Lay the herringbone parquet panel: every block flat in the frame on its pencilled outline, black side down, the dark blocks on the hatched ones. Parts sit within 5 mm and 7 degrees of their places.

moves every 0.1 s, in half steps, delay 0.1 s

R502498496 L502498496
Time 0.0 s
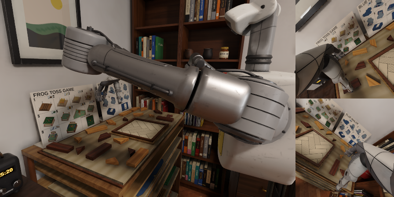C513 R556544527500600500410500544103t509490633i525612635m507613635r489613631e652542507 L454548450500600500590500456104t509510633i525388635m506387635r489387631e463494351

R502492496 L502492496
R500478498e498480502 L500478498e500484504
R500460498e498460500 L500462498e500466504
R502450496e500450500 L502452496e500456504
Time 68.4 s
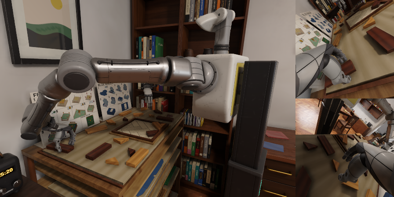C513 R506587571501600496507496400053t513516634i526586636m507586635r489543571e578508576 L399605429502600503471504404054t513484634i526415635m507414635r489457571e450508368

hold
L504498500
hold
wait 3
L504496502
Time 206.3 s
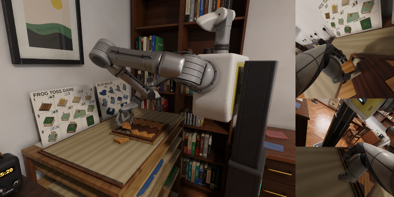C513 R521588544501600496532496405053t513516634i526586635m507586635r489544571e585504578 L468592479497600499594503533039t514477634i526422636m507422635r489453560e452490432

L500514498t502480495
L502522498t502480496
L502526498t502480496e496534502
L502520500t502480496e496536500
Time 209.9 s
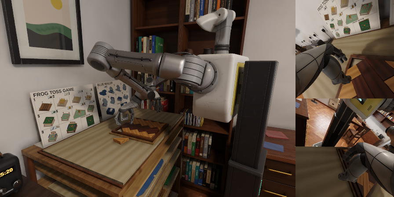C513 R518588540501600496532496405049t513519634i526583635m507584635r489544571e581505577 L465590478497600499596503527055t513485634i526415636m507414635r489456571e449491422

R439500405500506500500 L417464427500538500500e488462360
R437502401500506500500 L415460423500538502500e498466346
R437502403500506502500 L417460425502538502500e512470346
R437502405500506502500 L419462429500538500500e522484342
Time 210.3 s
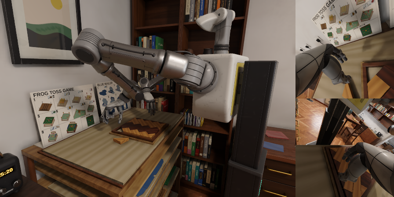C513 R505589520502600497527496404049t513519634i526583635m507584635r489544571e566507569 L447583464497600500600503499054t513484634i526415636m507414635r489456571e449483389

R439502405500506502500 L417460429500538500500e534498346
R439502405500506502500 L415460429500538500500
R437500405500506502500 L415460429502538500500
R439502407500506502500 L417458431502538502500
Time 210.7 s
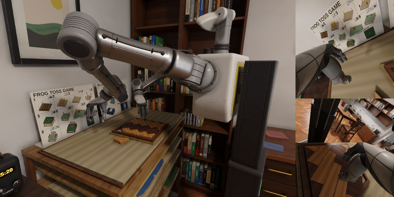C513 R490589500502600497523497403049t513519634i526583635m507584635r489544571e550510557 L428575448497600500595503470054t513484634i526415636m507414635r489456571e458482358

R439502407498506502500 L427462437502534502500e547502419
R439502407498508502500 L443470453500526500500
R439502407500508502500 L466480470500516500500
R437502407500506504500 L488490488
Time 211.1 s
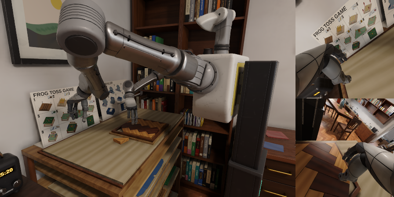C513 R476590479502600496519496402049t513519634i526583635m507584635r489544571e537514540 L413568436498600502586503449054t513484634i526415636m507414635r489456571e466481345

R439502407500506504500 L500496498
R439500407500506502500
R447500417500506502500 L504496502500500502500
R459500435
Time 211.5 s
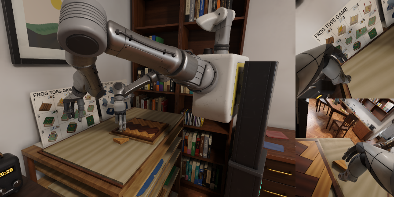C513 R462591459502600497515496401049t513519634i526583635m507584635r489544571e527519519 L412568435497600502586503448054t513484634i526415636m507414635r489456571e466482345

R475498460 L504498500
hold
R502498500500502502500
hold
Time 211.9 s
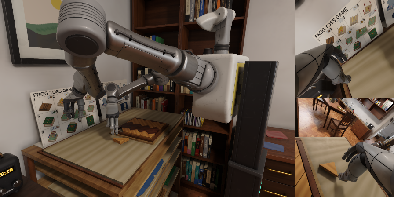C513 R457591451501600497513497401049t513519634i526583635m507584635r489544571e525520513 L412568435497600502585504448054t513484634i526415636m507414635r489456571e466482345

hold
hold
hold
L504498502
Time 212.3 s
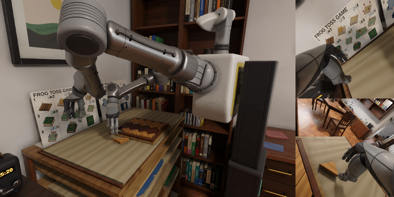C513 R457591452501600497513497401049t513519634i526583635m507584635r489544571e525520513 L412568435497600502586504448054t513484634i526415636m507414635r489456571e466482345

hold
hold
L504496500
hold
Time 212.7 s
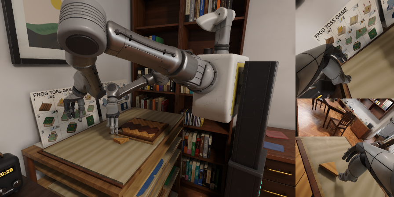C513 R457591452501600497513497401049t513519634i526583635m507584635r489544571e525520513 L413568436497600502586504448054t513484634i526415636m507414635r489456571e466482345

R508500500
R522512502500502500500
R536526504
R536534504500504500500
R528534504
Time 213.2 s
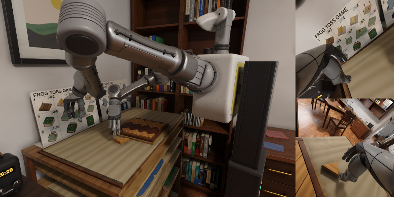C513 R462595452501600497511497401049t513519634i526583635m507584635r489544571e527521519 L413568436497600502586504448054t513484634i526415636m507414635r489456571e466482345

R518534502
R508532500
R504526498
R502518500
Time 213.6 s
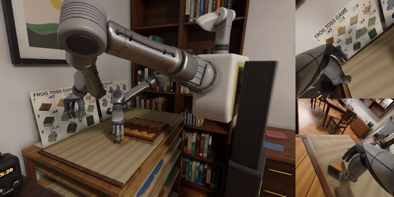C513 R464603452501600497510497401049t513519634i526583635m507584635r489544571e528526519 L412568436497600502586504448054t513484634i526415636m507414635r489456571e466482345

hold
hold
hold
R504498500
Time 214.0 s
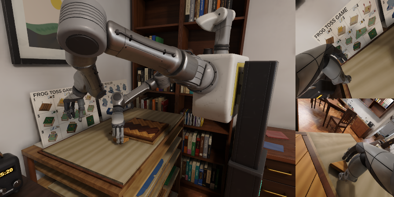C513 R464605452501600497510497401049t513519634i526583635m507584635r489544571e528527518 L413568436497600502586504448054t513484634i526415636m507414635r489456571e466482345

Rt500502500i500498500m500498500
Rt501505500i500495500m500495500
Rt501505500i500495500m500495500
Rt501505500i500495500m500495500
Rt501504500i500495500m500495500
Rt501504500i500495500m500495500
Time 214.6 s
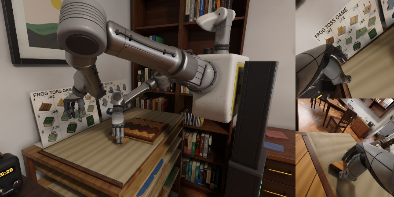C513 R464605452501600497510497401037t514524634i526577635m507578635r489544571e528527518 L413568436497600502586504448054t513484634i526415636m507414635r489456571e466482345

Rt500499500i500498500m500495500
Rt500504499m500499499
Rt501511498i499496499m500497499r500500498
Rt502518496i499493498m500495497r500500497
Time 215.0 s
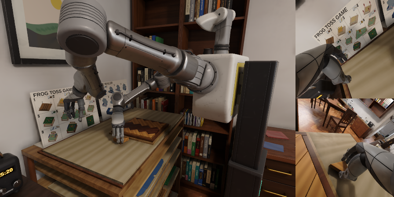C513 R464605452501600497510497401034t514525634i526576636m507575635r489544571e528527518 L413568436497600502586504448054t513484634i526415636m507414635r489456571e466482345

R504496500t501516496i499492498m500493497r500500497
R504486500t501516496i499491498m500492497r500500497
R502472500t501515496m500492498r500500497
R504462500t501515496r500500497
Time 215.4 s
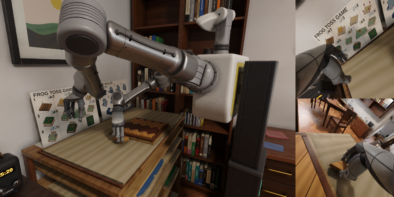C513 R464602452501600497510497401032t515527634i526575635m507574635r489544567e528525519 L412568436497600502586504448054t513484634i526415636m507414635r489456571e466482345

R504456504500502502500t501515496i498491498r500500497
R500454514500516502500t501515497r500501497
R496458526498530500500t501515497r500501497e509462538
R491474542498548500500t501516497m500493498r500501497
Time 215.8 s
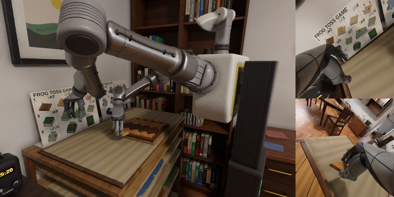C513 R463593455500600497499497400032t515526634i526575635m507574635r489545563e529516526 L412568435497600502586504448054t513484634i526415636m507414635r489456571e466482345

R487490554500564500500t501516496
R487496558500570500500t501516496r500501498
R487498558498572500500t501516496
R487498558500572500500t501516496r500501499
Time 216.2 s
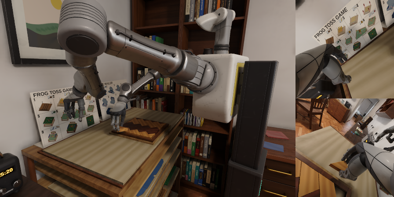C513 R460593467499600497450497413032t515526634i526575635m507574635r489546560e534507537 L413568436497600502586504448054t513484634i526415636m507414635r489456571e466482345

R487498556500570500500t501516496
R487496554500570502500t501516496
R487498552500568502500t501516496
R489496546502556500500t501516496
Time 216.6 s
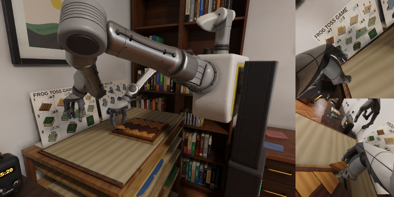C513 R456593479497600497413496450032t515527634i526575635m507574635r489546560e535489534 L413568436497600502586504448054t513484634i526415636m507414635r489456571e466482345

R494496532502540500500t501516496
R498498518502522502500t501516496
Rt501516496
Rt500516496
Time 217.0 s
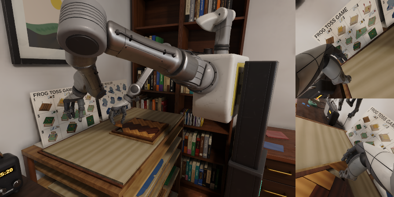C513 R455592484496600499405496468032t515527634i526575635m507574635r489546560e533482527 L412568435497600502586504448054t513484634i526415636m507414635r489456571e466482345

Rt500516496
R502500498t500516496
R502510498t500516496
R502522500t500516496
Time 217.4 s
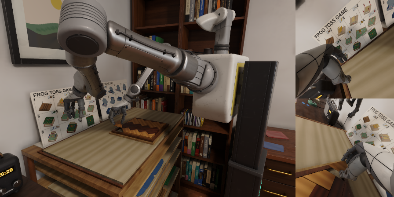C513 R455593484496600499405496468032t515527634i526575635m507574635r489546560e533482527 L413568436497600502586504448054t513484634i526415636m507414635r489456571e466482345

R502528500t500516496
R502524500t500516496e496534510
R506516502t500516496
R510506504t500516496
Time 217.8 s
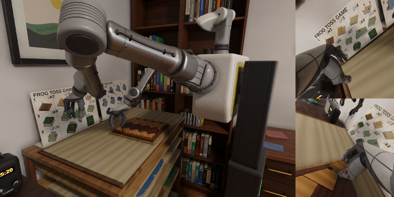C513 R455599484497600499405496468032t515527634i526575635m507574635r489546560e532488528 L412568436497600502586504448054t513484634i526415636m507414635r489456571e466481345

R512500502t500516496
R512500502t500516496
R508500502t500516496
R506500502t500516496
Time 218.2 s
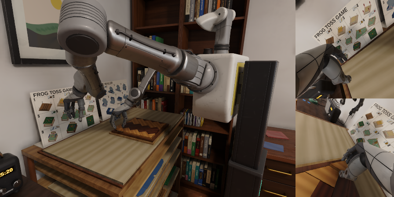C513 R456600484496600499405496468032t515527634i526575635m507574635r489546560e532488529 L413568436497600502586504448054t513484634i526415636m507414635r489456571e466481345

Rt500516496
Rt500516496
Rt500516496
Rt500516496
Rt500516496
Rt500516496
Rt500512498i499493499m500495499
Rt500504499i500498499m500498499
Rt500499500i500501500m500501500
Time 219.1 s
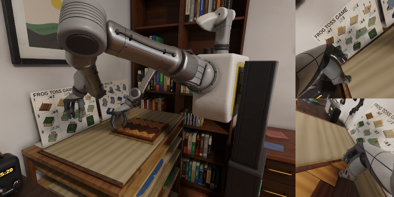C513 R457600485496600499405496468032t515526634i526575635m507574635r489546560e533488529 L413568436497600502586504448054t513484634i526415636m507414635r489456571e466481345

hold
Rm500501500
Rt500499500i500501500m500501500
Rt500497500i500503500m500503500
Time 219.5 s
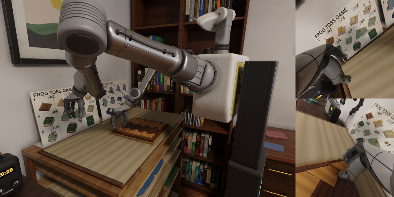C513 R457600485496600499405496468036t514524634i526577636m507576635r489546560e533488529 L413568436497600502586504448054t513484634i526415636m507414635r489456571e466481345

Rt499493500i499507500m500507500r500499503
Rt499491500i499509500m500509500r500499506
Rt499494500i499506500r500499507
Rr500499506
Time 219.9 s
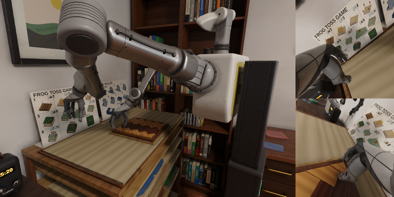C513 R457600485496600499405496468052t513516634i525585636m507585635r489545565e533488529 L413568436497600502586504448054t513484634i526415636m507414635r489456571e466481345

Rr500499505
Rr500499504
R504488500
R504474500
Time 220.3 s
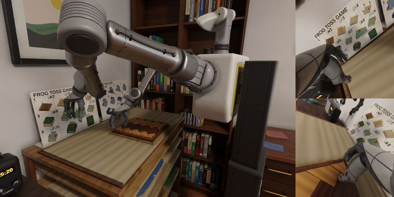C513 R457599485496600499405496468054t513516634i525586636m507586635r489544571e533487529 L412568436497600502586504448054t513484634i526415636m507414635r489456571e466481345

R502464500
R504460504500498500500
R512468524500492500500
R523478550500484500500
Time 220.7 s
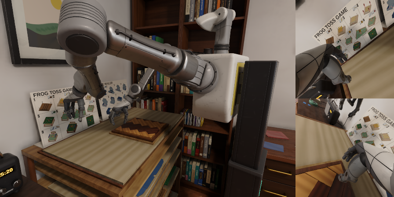C513 R458592486496600499406496465054t513516634i525586636m507586635r489544571e535482532 L412568435497600502586504448054t513484634i526415636m507414635r489456571e466481345

R535480582500474500500
R543476605500464498500
R548472617498462498500
R550472617498462500500
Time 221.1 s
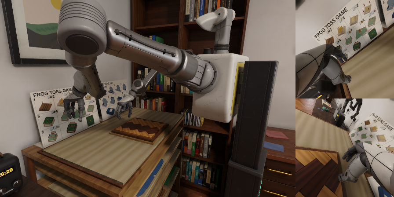C513 R464588504497600499415497447054t513516634i525586636m507586635r489544571e546486549 L413568436497600502586504448054t513484634i526415636m507414635r489456571e466481345

R550472615500460500500
R548474613500460498500
R548474613500462498500
R548472615500462498500
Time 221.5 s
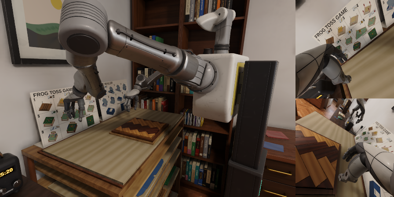C513 R476581531497600498437497423054t513516634i525586636m507586635r489544571e568497569 L413568435497600502586504448054t513484634i526415636m507414635r489456571e466481345

R548472615500462498500
R548474611498462498500
R539478589500468498500
R527484564500478498500
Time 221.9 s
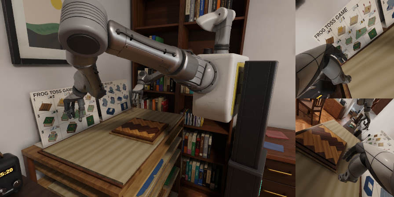C513 R485576554498600497460496409054t513516634i525586636m507586635r489544571e574500573 L413568436497600502586504448054t513484634i526415636m507414635r489456571e466481345

R514490532500488498500
R506496510
hold
hold
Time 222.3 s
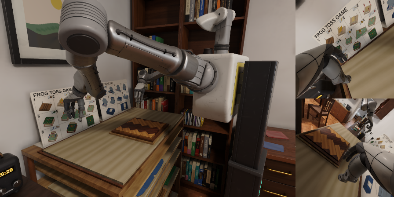C513 R486575558499600496464496407054t513516634i525586636m507586635r489544571e574501573 L412568436497600502586504448054t513484634i526415636m507414635r489456571e466482345

hold
hold
hold
hold
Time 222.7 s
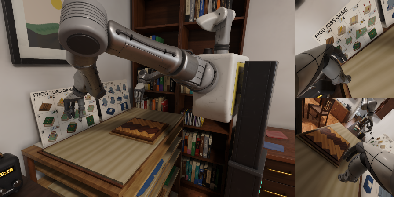C513 R486575558499600497464496407054t513516634i525586636m507586635r489544571e573501573 L413568436497600502586504448054t513484634i526415636m507414635r489456571e466481345

hold
hold
hold
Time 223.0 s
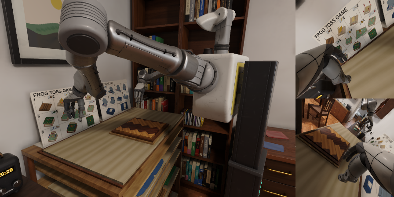C513 R486575558499600497464497407054t513516634i525586636m507586635r489544571e573501573 L413568436497600502586504448054t513484634i526415636m507414635r489456571e466481345

R504498500
done
